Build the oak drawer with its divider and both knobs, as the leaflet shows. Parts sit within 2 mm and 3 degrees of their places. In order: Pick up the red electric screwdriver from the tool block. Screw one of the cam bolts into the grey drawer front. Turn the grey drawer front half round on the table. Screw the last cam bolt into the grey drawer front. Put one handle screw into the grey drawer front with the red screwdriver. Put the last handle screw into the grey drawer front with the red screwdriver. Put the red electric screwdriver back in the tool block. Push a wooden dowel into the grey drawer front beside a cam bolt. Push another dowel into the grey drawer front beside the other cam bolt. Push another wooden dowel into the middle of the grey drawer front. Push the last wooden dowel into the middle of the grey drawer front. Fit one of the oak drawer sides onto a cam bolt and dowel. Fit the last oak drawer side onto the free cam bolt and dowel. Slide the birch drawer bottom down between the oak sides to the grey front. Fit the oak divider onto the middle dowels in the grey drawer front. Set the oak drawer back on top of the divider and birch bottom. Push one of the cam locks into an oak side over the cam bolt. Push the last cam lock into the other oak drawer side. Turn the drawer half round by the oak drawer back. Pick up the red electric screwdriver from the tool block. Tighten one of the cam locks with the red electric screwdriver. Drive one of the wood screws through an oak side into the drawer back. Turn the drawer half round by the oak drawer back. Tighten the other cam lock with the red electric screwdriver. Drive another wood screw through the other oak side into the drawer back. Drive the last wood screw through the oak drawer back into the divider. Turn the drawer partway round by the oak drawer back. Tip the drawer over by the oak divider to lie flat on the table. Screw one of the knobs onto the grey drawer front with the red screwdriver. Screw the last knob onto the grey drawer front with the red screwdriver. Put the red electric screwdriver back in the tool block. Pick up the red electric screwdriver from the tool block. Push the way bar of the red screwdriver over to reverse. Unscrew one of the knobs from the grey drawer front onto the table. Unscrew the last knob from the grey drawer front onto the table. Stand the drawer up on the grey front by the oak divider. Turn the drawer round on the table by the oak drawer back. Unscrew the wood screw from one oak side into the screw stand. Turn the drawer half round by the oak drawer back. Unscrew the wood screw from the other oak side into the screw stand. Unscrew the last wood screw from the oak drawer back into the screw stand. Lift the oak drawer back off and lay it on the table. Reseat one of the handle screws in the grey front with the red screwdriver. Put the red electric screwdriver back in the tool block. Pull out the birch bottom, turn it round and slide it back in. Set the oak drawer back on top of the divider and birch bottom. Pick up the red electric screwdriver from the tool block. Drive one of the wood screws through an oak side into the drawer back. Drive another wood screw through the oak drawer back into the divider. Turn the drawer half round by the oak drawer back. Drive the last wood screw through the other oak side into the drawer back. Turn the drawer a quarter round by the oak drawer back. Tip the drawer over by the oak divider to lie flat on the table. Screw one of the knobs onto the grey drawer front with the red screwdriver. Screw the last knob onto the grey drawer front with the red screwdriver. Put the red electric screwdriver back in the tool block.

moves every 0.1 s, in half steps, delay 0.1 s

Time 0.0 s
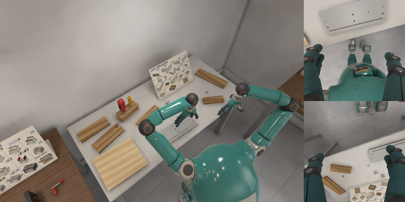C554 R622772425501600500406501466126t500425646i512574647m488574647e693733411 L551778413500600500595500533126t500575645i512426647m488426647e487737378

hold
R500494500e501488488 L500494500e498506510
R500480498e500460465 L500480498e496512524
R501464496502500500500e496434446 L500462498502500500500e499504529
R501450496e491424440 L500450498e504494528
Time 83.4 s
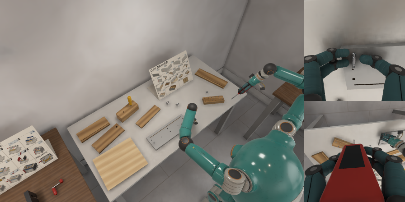C554 R655768470465593508424477439035t500473644i512525646m488526646e742738442 L566847447500600500414500450018t500518630i512483631m488483631e546785374

hold
hold
L500498500
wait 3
Lt500495500i500505500m500505500
hold
Lt500495500i500505500m500505500
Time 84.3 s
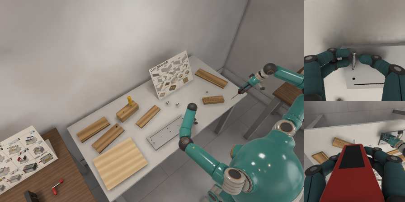C554 R655768470465593508424477439035t500473644i512525646m488526646e742738442 L566847447500600500414500450017t500518630i512483631m488484631e546785374

Lt500496500i500505500m500505500
Lt500497500i500505500m500505500
Lt500497500i500505500m500505500
Lt500496500i500506500m500505500
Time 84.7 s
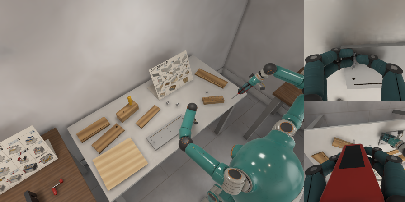C554 R655768470465593508424477439035t500473644i512525646m488526646e742738442 L566847447500600500414500450004t500512630i512491631m488491631e546785374

Lt500496500m500505500
Lt500500499i500501499m500501499
Lt500498498i500502498m500502498
Lt500497497i500503497
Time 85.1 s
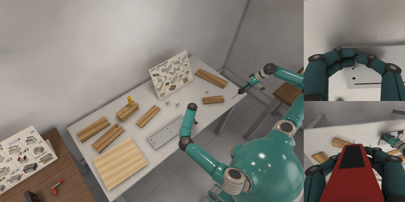C554 R655768470465593508424477439035t500473644i512525646m488526646e742737442 L566847447500600500414500450000t500510631i512493632m488493632e546785374

Lt500496497i500504497m500503498
Lm500504498
L500496500t500495497i500505497
L500492500
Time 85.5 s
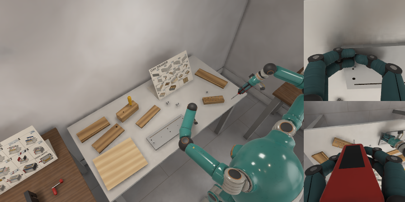C554 R655768470465593508424477439035t500473644i512525646m488526646e742738442 L566847447500600500414500450000t500510629i512493631m488493631e546785374

L500484500
L500476500
L500466500
L500458500
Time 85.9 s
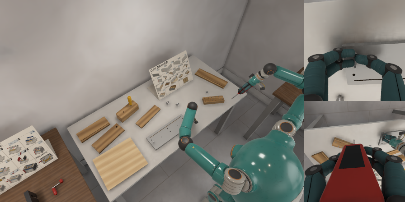C554 R655768470465593508424477439035t500473644i512525646m488526646e742738442 L566843447500600500414500450000t500510629i512493631m488493631e545783374

L500460498
L500466500
L500478500
L500490500
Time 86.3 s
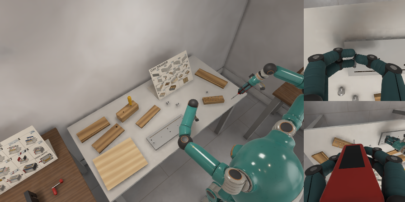C554 R655768470465593508424477439035t500473644i512525646m488526646e742738442 L566836447500600500414500450000t500510629i512493631m488493631e544779375

hold
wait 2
B504498500
B514491500
B526483500
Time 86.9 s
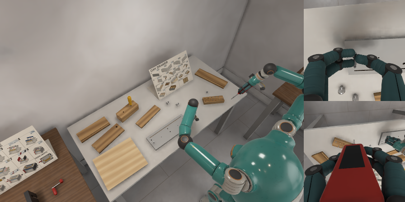C554 R655768470465593508424477439035t500473644i512525646m488526646e742738442 L566834447500600500414500450000t500510629i512493631m488493631e544779375

B534477499
B535476499
B528481500
B515490500
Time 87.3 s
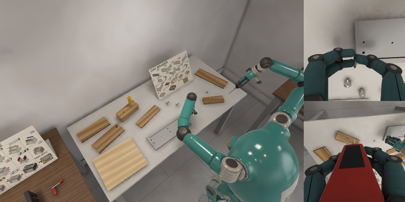C554 R654768486465593508424477440035t500473644i512525646m488526646e741738457 L565835463500600500413500450000t500510629i512493631m488493631e543779391

hold
hold
Rt500542478i500464481m500465484
hold
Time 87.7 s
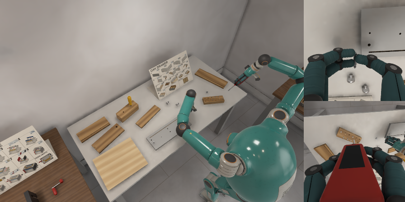C554 R654768490465593508424477439035t500473644i512525646m488526646e741738462 L565834467500600500413500450000t500510629i512493631m488493631e543779396

hold
hold
hold
L505498503499494494500
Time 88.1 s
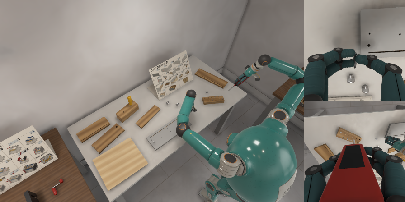C554 R654768490465593508424477439035t500473645i512524646m488525646e741738462 L565835467500600500413500450000t500510629i512493631m488493631e543779395

L510500511501486486500
L521500517502476476500
L528498523500468465500
L532498528499460459500
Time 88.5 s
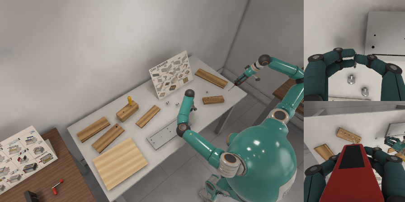C554 R654768490465593508424477439035t500473645i512524646m488525646e741738462 L566835469507600501417506444000t500510629i512493631m488493631e544780396

L534498531500456457500
L536498529502456455500
L534498529502458455500
L535498527502458457500
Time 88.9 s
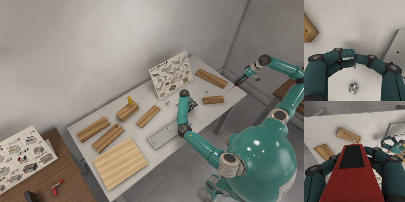C554 R654768490465593508424477439035t500473645i512524646m488525646e741738462 L576834476540591509447530421000t500510629i512493631m488493631e546785396

L537498527502458457500
L537500527502460457500
L535500527502460457500
L530498521502468466500e489520479
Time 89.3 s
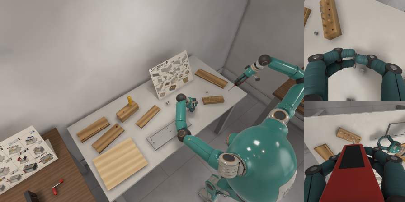C554 R654768490465593508424477439035t500473645i512524646m488525646e741738462 L584833482562575525486542410000t500510629i512493631m488493631e546794392

L523498516502476474500e468474486
L516498512501480480500e463454491
L514502509500480482500e473466492
L521502515500476475500e481480492
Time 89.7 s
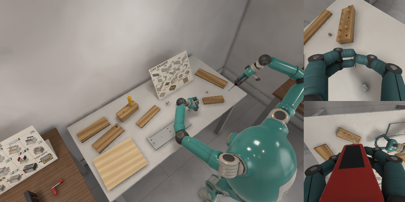C554 R654768490465593508424477439035t500473645i512524646m488525646e741737462 L589832486569561537511543410000t500510629i512493631m488493631e542792389

L532498522502468466500e486492491
L535502525502460457500e493510488
L537498527502458455500e499522487
L539498528500458455500e507538489
